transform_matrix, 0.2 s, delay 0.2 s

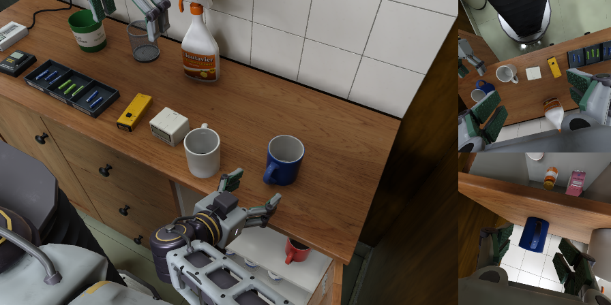R 440 -333 873, 91 -18 -37, 19 98 -1, 84. L 506 -35 1132, 0 0 -100, 0 100 0, 112. Camera 68 -484 1528, 53 30 -79, 48 -88 -1
right matrix: -0.366 0.189 0.911 0.440 0.063 0.982 -0.179 -0.333 -0.929 -0.008 -0.371 0.873; gripper: 0.084
left matrix: -1.000 0.000 -0.002 0.506 0.000 1.000 0.002 -0.035 0.002 0.002 -1.000 1.132; gripper: 0.112

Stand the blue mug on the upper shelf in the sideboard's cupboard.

right matrix: -0.365 0.181 0.913 0.474 0.058 0.984 -0.171 -0.334 -0.929 -0.010 -0.370 0.864; gripper: 0.046
left matrix: -1.000 0.000 -0.001 0.507 0.000 1.000 0.001 -0.035 0.001 0.001 -1.000 1.132
